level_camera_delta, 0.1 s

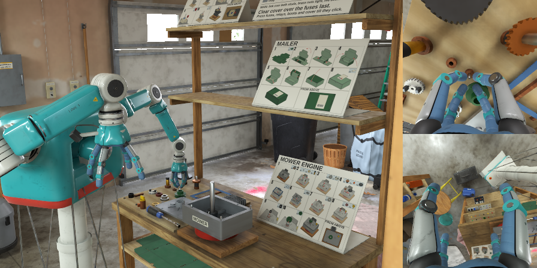R -220 307 981, 1 100 1, 32 -1 95, 126, tips 0 -73 123, 72 0 123, 0 72 123, -72 0 123. L -123 698 2004, 0 100 0, 86 0 51, 19, tips 0 16 123, 16 0 123, 0 -16 123, -16 0 123. Base. Camera 751, 0 21 98, 100 2 0

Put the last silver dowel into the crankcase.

R500500500i500500500r500500500 L499515501500500500501t500499500i500500500m500500500r501500500 B500500500
